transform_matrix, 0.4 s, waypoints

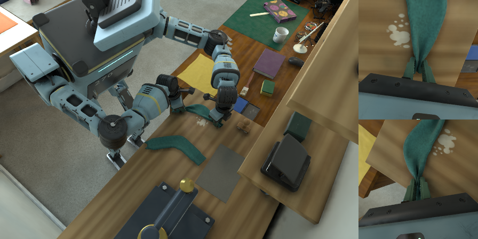R 392 167 875, 23 30 -93, 79 -61 0, 12. L 562 226 872, -1 0 -100, 9 100 0, 19. Base. Camera 810 -354 1827, -34 41 -85, 72 69 4
right matrix: 0.565 0.792 0.230 0.392 0.734 -0.610 0.298 0.167 0.376 0.000 -0.927 0.875; gripper: 0.012
left matrix: -0.996 0.089 -0.005 0.562 0.089 0.996 0.002 0.226 0.006 0.002 -1.000 0.872; gripper: 0.019
base: 0.000 0.000 0.000

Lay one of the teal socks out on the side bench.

right matrix: 0.567 0.792 0.227 0.395 0.736 -0.611 0.293 0.166 0.371 0.001 -0.929 0.872; gripper: 0.009
left matrix: -0.997 0.082 -0.010 0.562 0.082 0.997 0.011 0.227 0.011 0.010 -1.000 0.868; gripper: 0.006
